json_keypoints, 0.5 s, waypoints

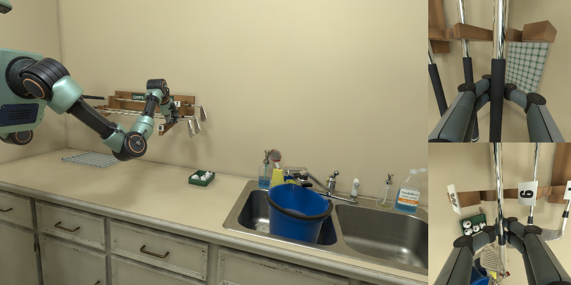R 651 -360 330, 71 0 -71, 71 0 71, 0, tips 0 -3 141, 12 1 144, -12 1 144. L 649 231 330, 71 0 -71, -71 0 -71, 0, tips 0 3 142, 12 0 144, -12 -1 143. Base. Camera -499 -955 510, 93 30 -21, 32 -95 6
{"right": {"points": [566.3, -360.4, 414.8, 644.0, -360.4, 322.8, 658.2, -360.4, 337.0], "thumb": [0.0, -2.5, 141.4], "index": [11.5, 1.2, 143.8], "middle": [-11.5, 1.2, 143.8]}, "left": {"points": [564.5, 230.7, 415.2, 642.1, 230.6, 323.1, 656.2, 230.6, 337.2], "thumb": [0.0, 2.9, 141.6], "index": [11.5, -0.3, 143.7], "middle": [-11.5, -0.8, 143.4]}, "base": [0.0, 0.0, 0.000]}

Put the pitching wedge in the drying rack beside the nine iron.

{"right": {"points": [568.4, -360.8, 381.0, 646.0, -360.8, 289.0, 660.2, -360.8, 303.1], "thumb": [0.0, 13.7, 131.0], "index": [11.5, -11.1, 136.7], "middle": [-11.5, -11.0, 136.7]}, "left": {"points": [571.6, 230.9, 376.3, 648.9, 230.8, 283.9, 663.4, 230.7, 298.4], "thumb": [0.0, -12.7, 131.8], "index": [11.5, 13.2, 135.9], "middle": [-11.5, 11.3, 136.6]}}
